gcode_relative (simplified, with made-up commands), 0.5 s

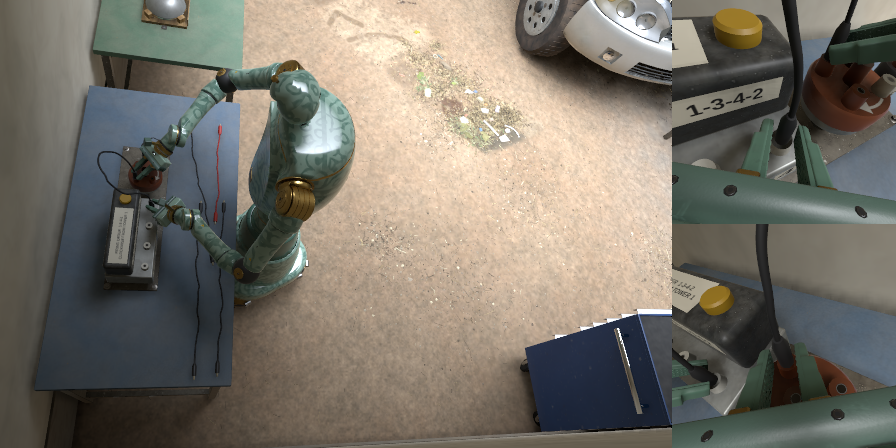R 555 -26 162, 65 53 -55, 64 -77 1, 23. L 494 79 121, 69 -49 -54, -58 -82 0, 23. Base. Camera 312 930 1924, -26 -40 -88, -96 5 26

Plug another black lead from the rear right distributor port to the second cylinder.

T1 G91 G1 X-27.1 Y-24.6 Z20.0 A-3.1 B1.1 C1.4 S26.5
T2 G91 G1 X-30.2 Y20.3 Z20.9 A2.8 B2.0 C-0.9 S26.5
